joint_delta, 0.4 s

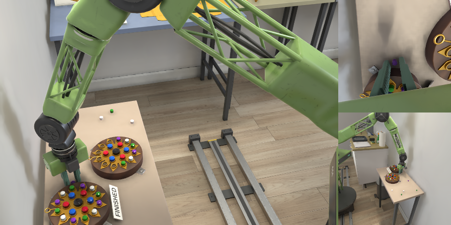R joints -8 54 100 0 26 39, 878 117 5, 0 0 -100, -52 -86 0, 23. Torso joints 696. Camera 370 680 839, 27 -73 -63, -94 -34 0

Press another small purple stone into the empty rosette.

R500503500500496500477
